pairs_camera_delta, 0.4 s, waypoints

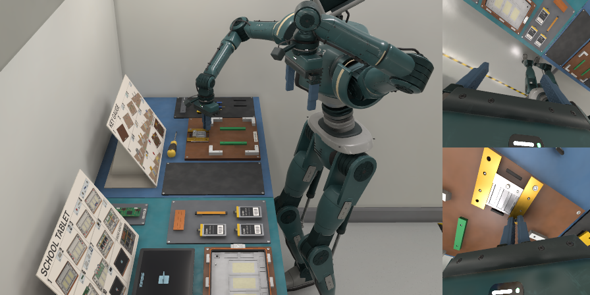R -62 -89 2169, 1 84 54, -66 -40 63, 7. L 205 -135 1322, 0 85 53, -35 -50 80, 110. Base. Camera 1109, 0 -85 -53

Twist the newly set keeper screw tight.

R: position x=-2 y=+2 z=-1 rotation rx=+0.1 ry=+44.0 rz=+28.1 grip=-7 | L: position x=+0 y=+0 z=+0 | base forward=+0 left=+0 turn_left=+0.0
